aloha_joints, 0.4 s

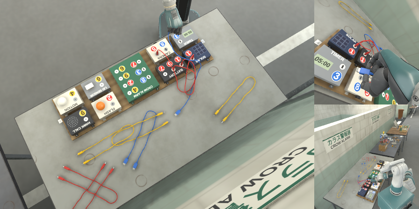R joints 51 55 -77 112 35 -52 38, 512 -142 150, 5 -10 -99, 88 47 0, 6, tips 17 32 106, 18 61 108, 6 46 63, -10 43 56, -22 42 50. Torso joints 871. Base. Camera 1175 -250 1187, -24 1 -97, 3 100 0
[0.889, 0.964, -1.342, 1.947, 0.607, -0.909, 0.657, 0.06, 0.017, 0.032, 0.106, 0.018, 0.061, 0.108, 0.006, 0.046, 0.063, -0.010, 0.043, 0.056, -0.022, 0.042, 0.050, 0.871, 0.000, 0.000, 0.000]

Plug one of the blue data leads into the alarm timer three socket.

[0.889, 0.964, -1.342, 1.949, 0.606, -0.912, 0.659, 0.00, 0.017, 0.039, 0.103, 0.020, 0.052, 0.104, 0.006, 0.046, 0.063, -0.011, 0.043, 0.056, -0.022, 0.042, 0.050, 0.871, -0.003, 0.006, -0.014]
